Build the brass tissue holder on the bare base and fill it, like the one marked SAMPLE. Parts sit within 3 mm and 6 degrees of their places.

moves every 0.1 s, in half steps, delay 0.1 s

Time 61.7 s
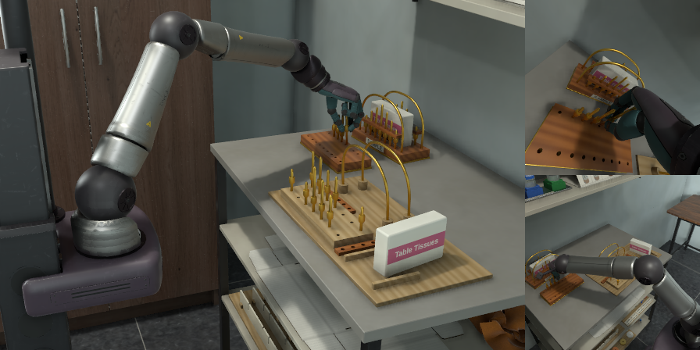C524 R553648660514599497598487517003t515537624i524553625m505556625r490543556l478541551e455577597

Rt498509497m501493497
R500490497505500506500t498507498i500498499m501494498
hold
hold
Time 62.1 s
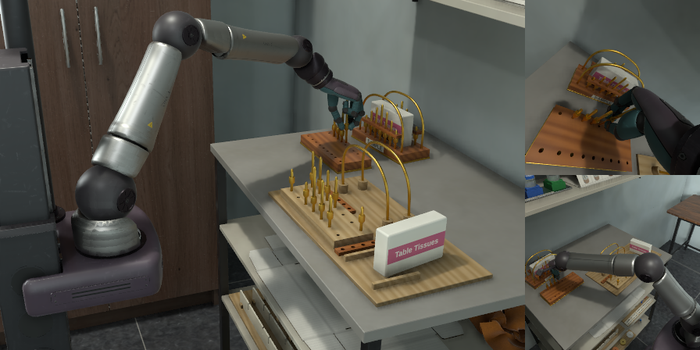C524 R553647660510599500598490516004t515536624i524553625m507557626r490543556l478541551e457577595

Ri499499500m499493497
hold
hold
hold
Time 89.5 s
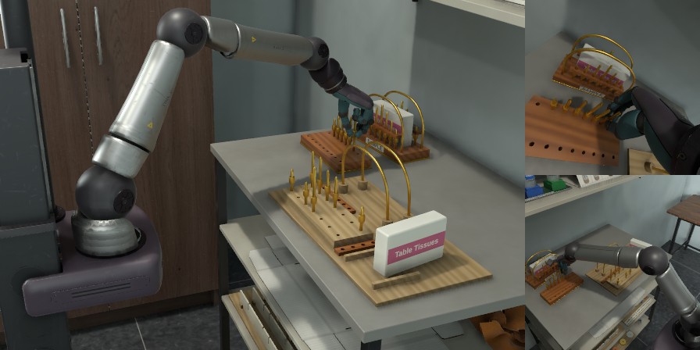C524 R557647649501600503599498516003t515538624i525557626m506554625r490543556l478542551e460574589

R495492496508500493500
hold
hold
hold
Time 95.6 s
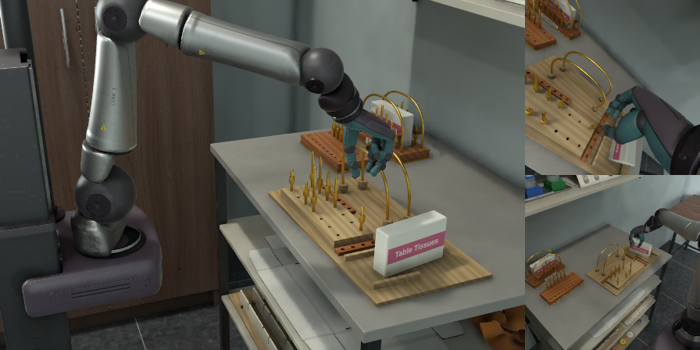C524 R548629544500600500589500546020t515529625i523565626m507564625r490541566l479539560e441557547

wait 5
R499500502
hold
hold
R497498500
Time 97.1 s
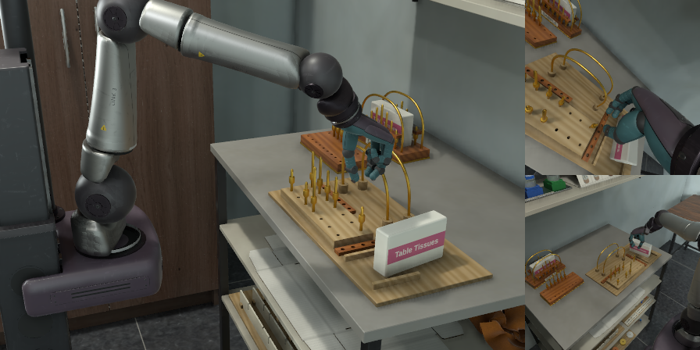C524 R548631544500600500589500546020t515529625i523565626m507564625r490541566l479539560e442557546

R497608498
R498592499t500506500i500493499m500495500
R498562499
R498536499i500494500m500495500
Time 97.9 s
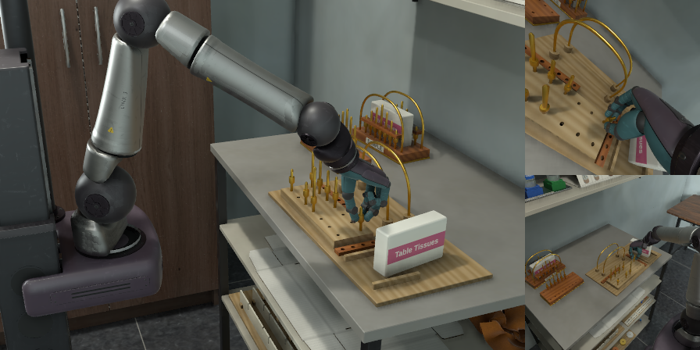C524 R548651544500600500589500546007t515535625i524557626m507557626r490541566l479539560e449558545

Rt501510497i499497498m499497498r500500498l500500498
Ri499499498r500500497l501500497
R498496499t501508498i499497499
R498480499m500496499r500500497l501501497
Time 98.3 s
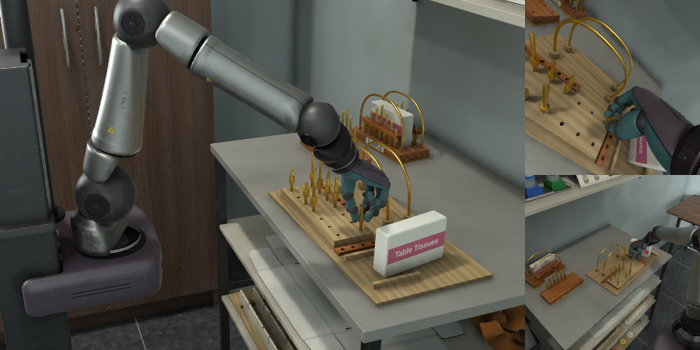C524 R548652544500600500589500546005t515537624i524556625m506558625r490541564l479539558e449558545

R498456499i499495498m500496498r500500497
R498418499m500495498l500500498
R497384500r500500497l500500498
R498360503
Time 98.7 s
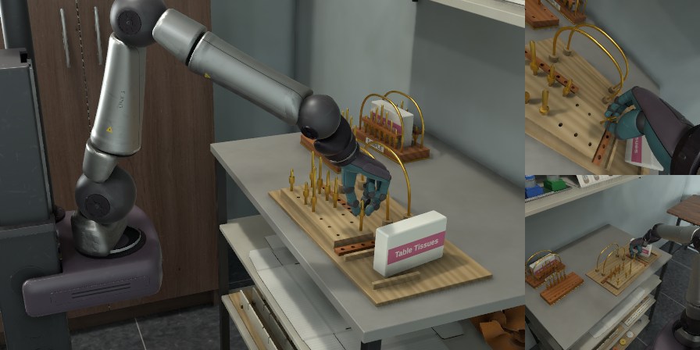C524 R548646544500600500589500546004t515537624i524556625m506557625r490540561l479540555e446558545

R499350512500502500500i499496499r500501497l500501498
R503360538500504500500
R506378571500508500500
R510414604500510500500t500507498r500501499l500501499
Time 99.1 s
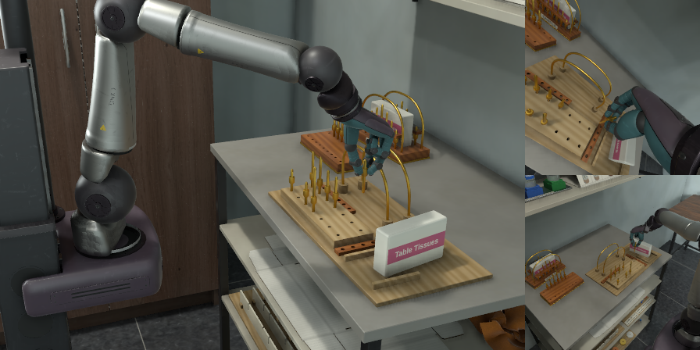C524 R548625546500600500589500545004t515537624i524556625m506557625r490541558l479540553e440556547

R513448629500512500500
R514480645500512500500
R515498651500514500500r499501499
R515512653500514500500
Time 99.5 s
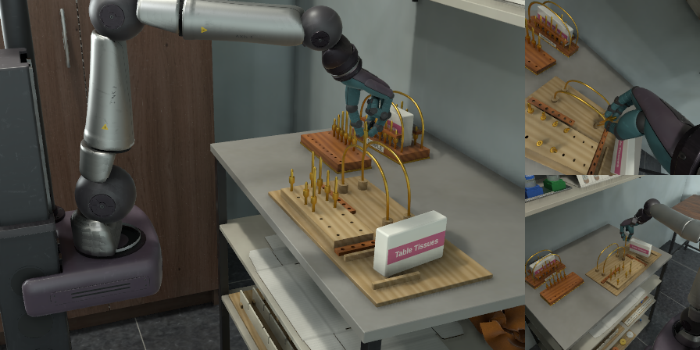C524 R550614563500600500592500540004t515537624i524556625m506557625r490542557l478541552e438556549

R516520652501514498500
R516528652501514498500
R515534651501514498500
R514540648501514498500
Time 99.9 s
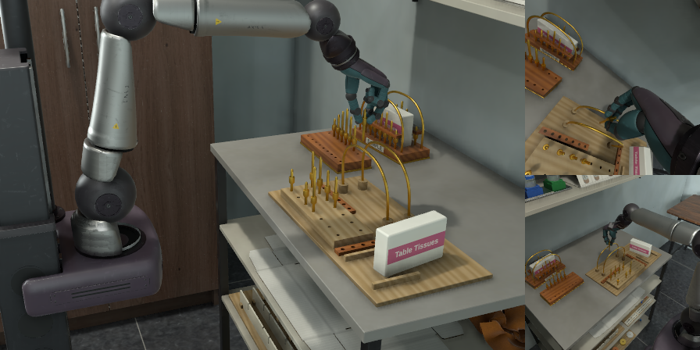C524 R553617587500600499594500533004t515537624i524556625m506557625r489543557l478541552e442557553

R514542648501514498500
R515542646501512498500t500508497l500500499e548528578
R514542648500512500500
R515544646500512500500i499495498
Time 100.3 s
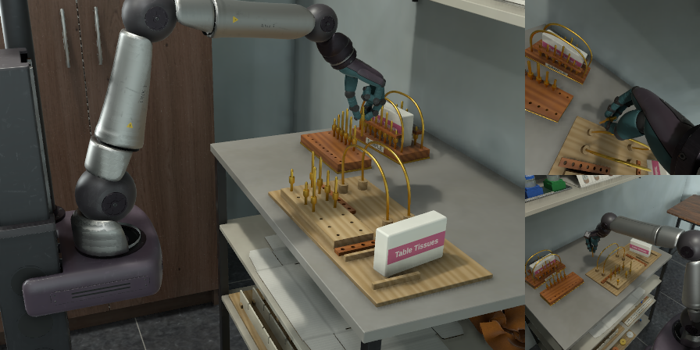C524 R555623611500600500597500526004t515537624i524556625m506557625r489543556l478541551e450560563

R513546642500514500500
R512558628501512498500
R510572607501510498500
R507584576501508498500
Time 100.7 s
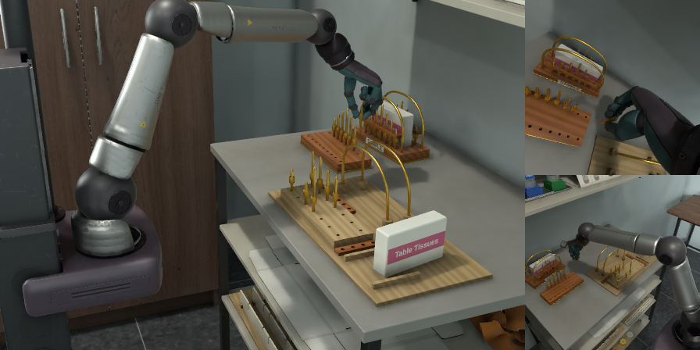C524 R558631633500600499598501519004t515537624i524555625m506557625r489543556l478541551e457567577

R504586546
R500566520
R499542507
hold
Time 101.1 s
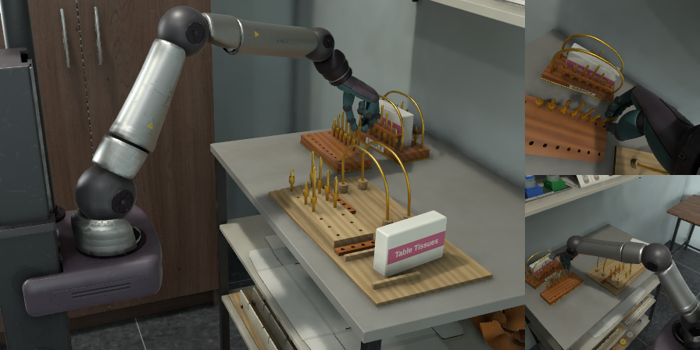C524 R559644643500600499599500516004t515537624i524555625m506557625r489543556l478541551e461573586

R498506499
hold
hold
hold
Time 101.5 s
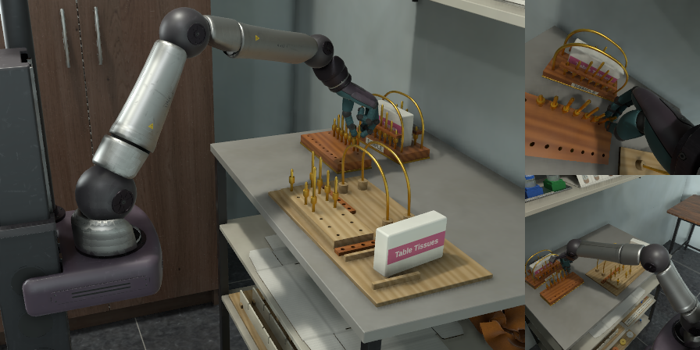C524 R559646644500600500599500516004t515537624i524555625m506557625r489543556l478541551e461573587

hold
hold
hold
R499498494
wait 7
R499500502497500500500
R498502503496500499500
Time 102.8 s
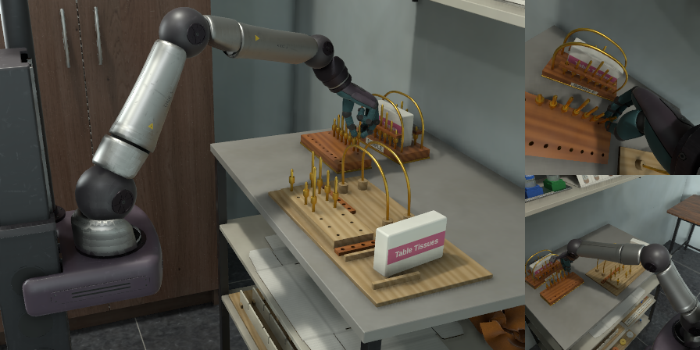C524 R559646644500600500599500516004t515537624i524555625m506557625r489543556l478541551e461573586

R498504503
R500504500
R500504497498500499500
R501506496
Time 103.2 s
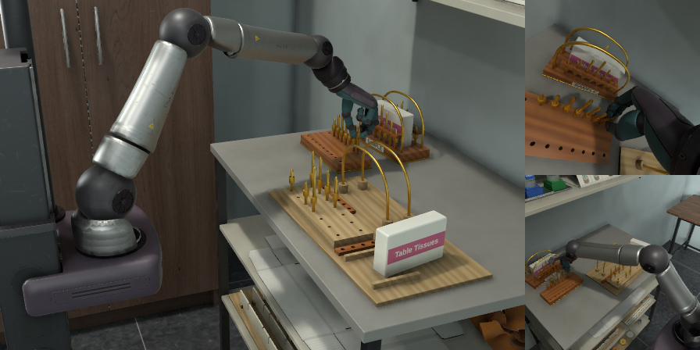C524 R559647644500600498599500516004t515537624i524555625m506557625r489543556l478541551e461574588

hold
R500504497
hold
hold
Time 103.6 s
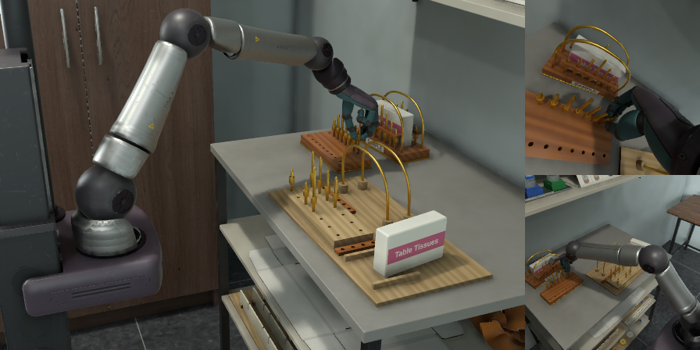C524 R559648644501600497599500516004t515537624i524555625m506557625r489543556l478541551e461574588

hold
hold
R497506498
R497514498
R497522498
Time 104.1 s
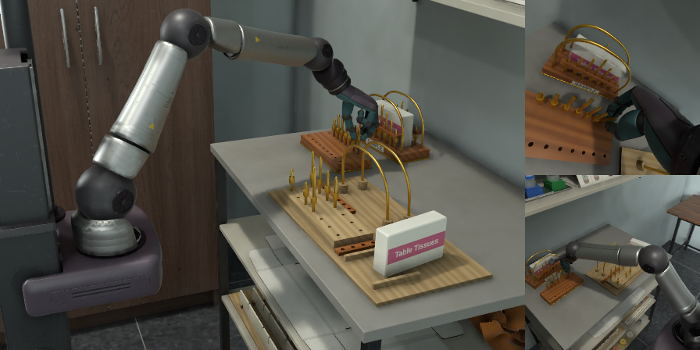C524 R559649644501600497599500516004t515537624i524555625m506557625r489543556l478541551e462574588

R500524497t500506498i499497499m500496498
R500518497t500502500i500499500m500499500
R500510497t500499500i500501500m500501500
Rt500497500i500503500m500503500
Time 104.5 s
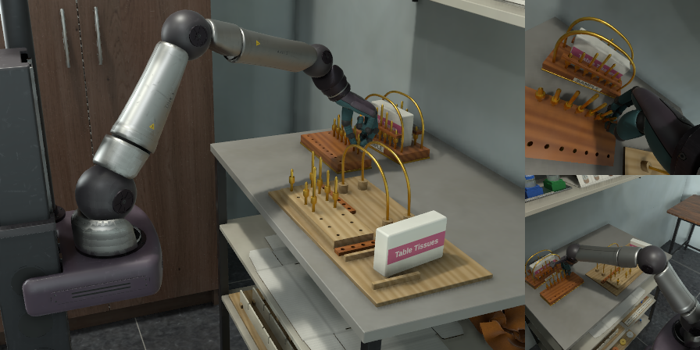C524 R559652644501600497599500516006t514536624i524556625m506557625r489543556l478541551e462575589

Rt500495500i500505500m500505500
Rt500493500i500508500m500507500r500500502l501499504
Rt501496500i500506500m500504500r500498506l500499503
Rr500499504l501498506
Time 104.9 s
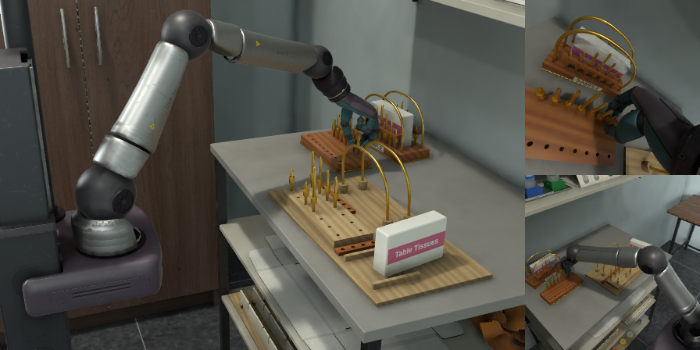C524 R559653644501600497599500516018t514530624i524562625m506564625r489542558l478541553e462575589

Rl500499503
Rr500500502l500500503
R498484499l501500502
R498466499l501500502
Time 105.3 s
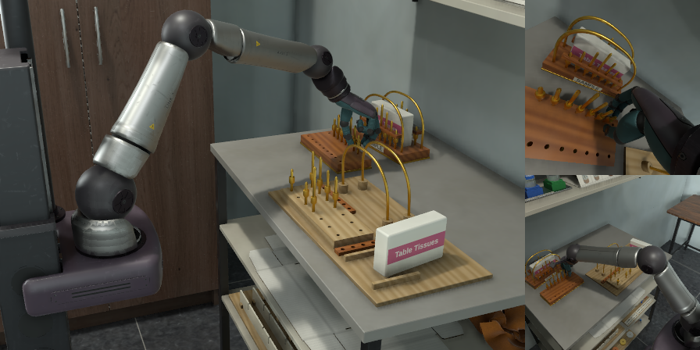C524 R559653644501600497599500516020t515529624i524564625m506564625r490541562l478540557e462575589

R495430494r500500502
R490396487l500500502
R474382465500498500500r500500502
R454388439500496500500
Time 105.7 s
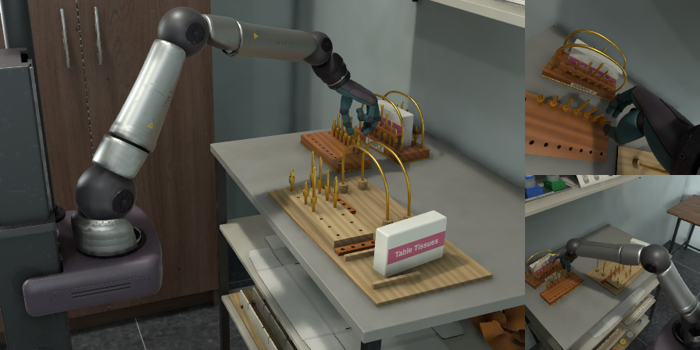C524 R558642643501600497599500516020t515529624i524564625m506564625r490541564l478539559e461573587

R432418412502494501500
R415450394502492501500r500499501l501500500
R408478383502490501500
R404492379502490501500
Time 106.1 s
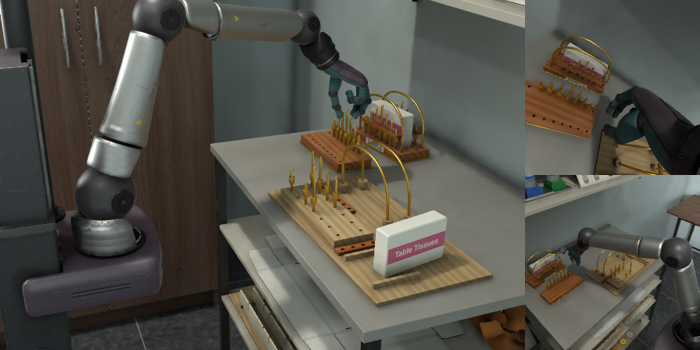C524 R548629630501600498598500519020t515530624i524564625m506564625r490541566l479539560e451564575

R402498378502490501500
R401500377502492501500
R402500375502492501500
R402502375502492501500
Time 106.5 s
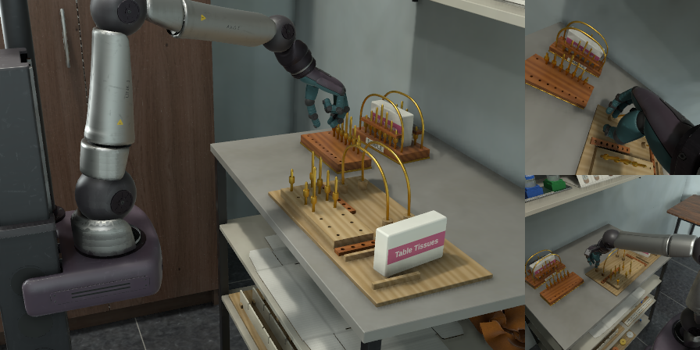C524 R533629612501600499597499524020t515530624i524564625m506564625r490540566l479539560e436556559

R408502383502492501500
R415500394500492503500
R436500420
R459500448499496502500
